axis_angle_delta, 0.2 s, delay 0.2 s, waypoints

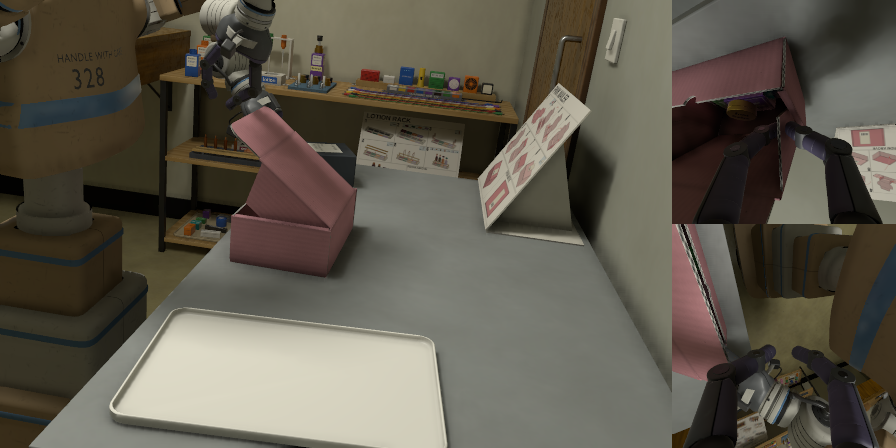R 290 43 1009, -37 27 -89, -92 3 39, 18, tips 0 -18 146, 0 17 146. L 410 113 887, 65 -25 -72, 31 95 -5, 0, tips 0 8 144, 0 -6 146. Base. Camera 641 -1088 1212, -11 94 -33, 98 15 10

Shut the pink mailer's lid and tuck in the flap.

right position: 0.2 0.0 -0.7; rotation: -0.01 -0.26 -0.97 0.2; gripper: 1.8; index: 0.0 0.0 0.0
left position: 0.0 0.0 -0.1; rotation: -0.04 0.92 -0.40 0.4; thumb: 0.0 -1.2 -0.5; index: 0.0 1.9 -1.0
base: 0.1 0.0 0.0
